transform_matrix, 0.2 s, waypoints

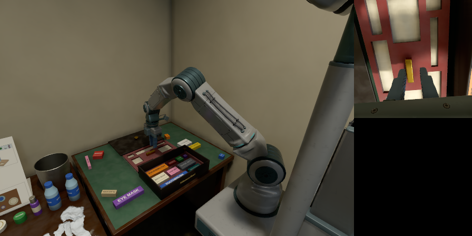R 622 96 76, -1 0 -100, -100 -1 1, 23. Base. Camera -130 566 638, 69 -59 -41, -64 -77 2
matrix: 0.006 -1.000 -0.007 0.622 -1.000 -0.006 0.004 0.096 -0.004 0.007 -1.000 0.076; gripper: 0.023
base: 0.000 0.000 0.000

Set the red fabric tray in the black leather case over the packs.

matrix: 0.006 -1.000 0.001 0.630 -1.000 -0.006 0.006 0.096 -0.006 -0.001 -1.000 0.061
